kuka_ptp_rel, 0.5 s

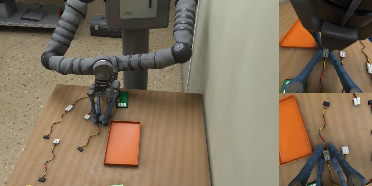R joints 27 35 -43 117 72 -128 -66, 490 -218 17, 31 -12 -94, -35 -94 0, 21. L joints 63 -8 -116 96 36 -104 -40, 448 -203 19, 80 -26 -54, -31 -95 0, 23. Camera 1490 -183 971, -77 11 -63, 13 99 1

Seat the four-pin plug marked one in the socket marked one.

R: PTP_REL {A1 0.91, A2 0.25, A3 0.27, A4 -0.84, A5 -0.18, A6 0.06, A7 -0.60}
R: GRIP(12.2)
L: PTP_REL {A1 -0.91, A2 0.20, A3 0.47, A4 1.75, A5 0.58, A6 -2.13, A7 0.61}
L: GRIP(12.1)
